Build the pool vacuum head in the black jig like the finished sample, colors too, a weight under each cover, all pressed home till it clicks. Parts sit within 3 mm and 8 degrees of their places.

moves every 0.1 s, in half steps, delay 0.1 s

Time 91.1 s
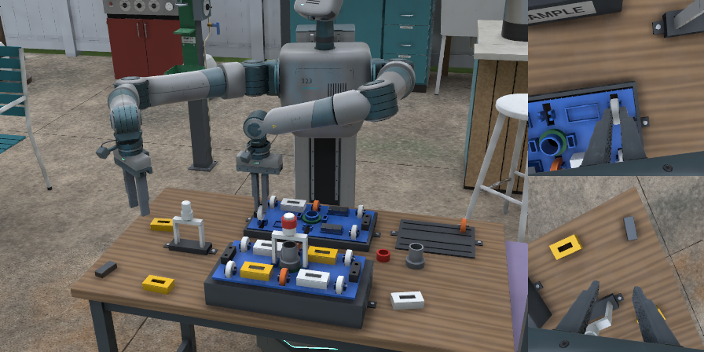C526 R397713629501600501433500574055e393653713 L487730667500600500404500528013e569643656

R402578447497470504500
R417596454497470504500
R436608462497472504500
R458604474497474504500
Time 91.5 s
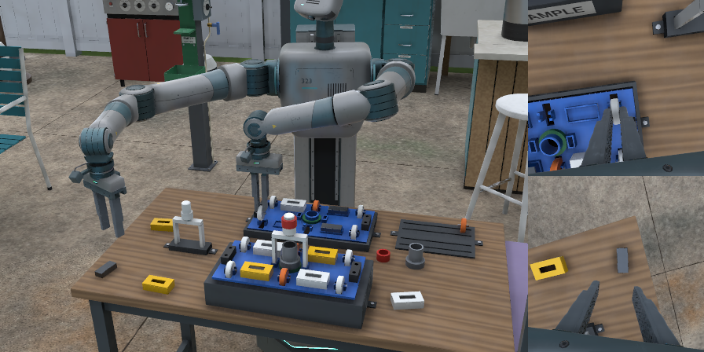C526 R382725621502600501423501563055e399659704 L487730666500600500404500528013e569643656

R478590486497476504500
R493558493 L502498502
R500528498500490502500
hold
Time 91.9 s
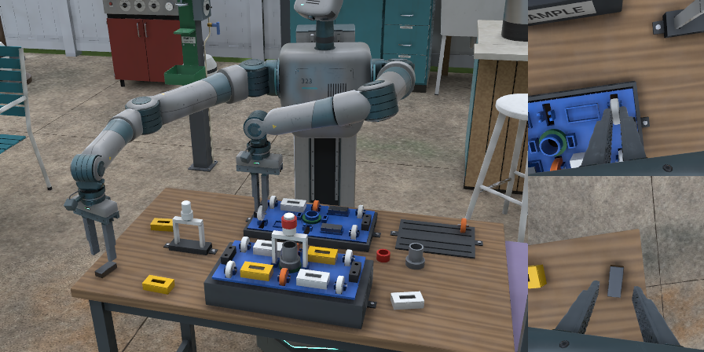C526 R378739619501600500416500554055e402665701 L487730666500600500404500528013e569643656

hold
hold
hold
hold
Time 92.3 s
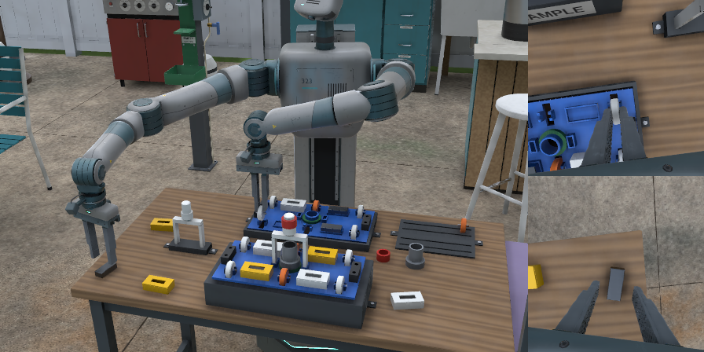C526 R378740618500600500415500552055e402665700 L487730666500600500404500528013e569643656

hold
R508494503 L506498501
hold
hold
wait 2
